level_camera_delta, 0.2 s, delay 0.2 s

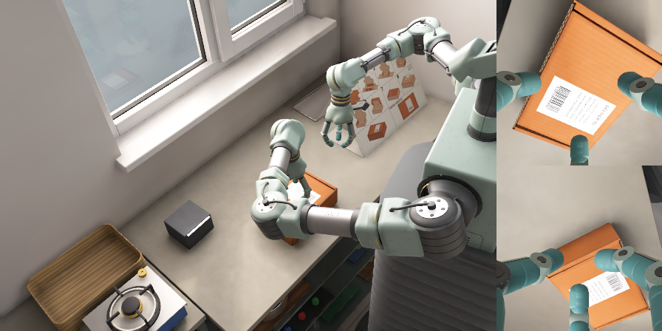R 160 1087 1180, -7 99 -12, -21 -13 -97, 31, tips 0 -24 147, 20 12 146, -20 11 146. L -3 1108 999, -1 100 1, -97 0 -26, 73, tips 0 44 146, 38 -22 147, -39 -22 147. Base. Camera 1291, -9 70 71, 99 13 0

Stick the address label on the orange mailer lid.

R500501501500500500501t500500500i500500500m500500500 L497477460499500499499t500500500i500500500m501500500 B500500500
